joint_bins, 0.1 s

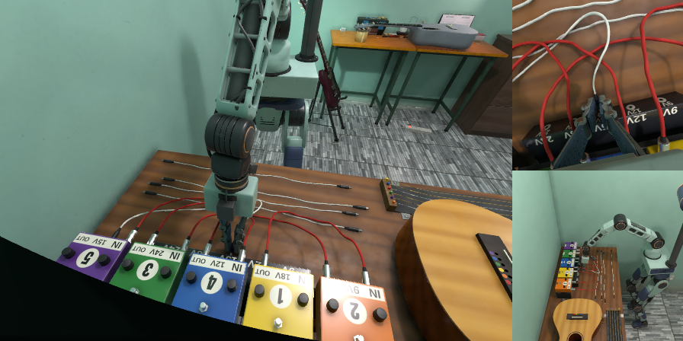R joints -3 53 -11 88 15 31 -11, 623 -49 35, 14 -2 -99, 9 100 0, 9. Torso joints 397. Base. Camera 908 25 545, -72 -6 -69, -9 100 1

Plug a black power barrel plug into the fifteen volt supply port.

128 130 128 124 128 130 129 1 128 128 128 128
